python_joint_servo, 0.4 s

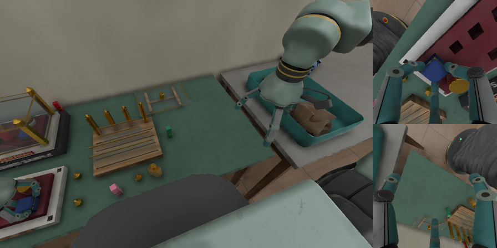R joints -21 112 28 138 -100 93 118, 299 -340 274, 0 0 -100, 0 100 0, 142, tips 0 -82 147, 71 41 147, -71 41 147. L joints 99 74 -125 114 -120 76 94, 380 413 76, 1 -1 -100, 28 96 -1, 44, tips 0 30 146, 27 -15 146, -26 -15 146. Torso joints 405. Base. Camera 93 -26 634, 58 -21 -79, -34 -94 0
right.servo_j([-0.374, 1.955, 0.485, 2.411, -1.754, 1.629, 2.053])
right.gripper.move(0.142)
right.move_thumb(0.000, -0.082, 0.147)
right.move_index(0.071, 0.041, 0.147)
right.move_middle(-0.071, 0.041, 0.147)
left.servo_j([1.734, 1.285, -2.181, 1.991, -2.091, 1.319, 1.646])
left.gripper.move(0.044)
left.move_thumb(0.000, 0.030, 0.146)
left.move_index(0.027, -0.015, 0.146)
left.move_middle(-0.026, -0.015, 0.146)
torso.move(0.405)
base.move(0.000, 0.000, 0.000)

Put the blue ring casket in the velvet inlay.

left.servo_j([1.708, 1.278, -2.180, 1.983, -2.097, 1.293, 1.662])
left.gripper.move(0.030)
left.move_thumb(0.000, 0.023, 0.144)
left.move_index(0.017, -0.012, 0.143)
left.move_middle(-0.016, -0.010, 0.143)
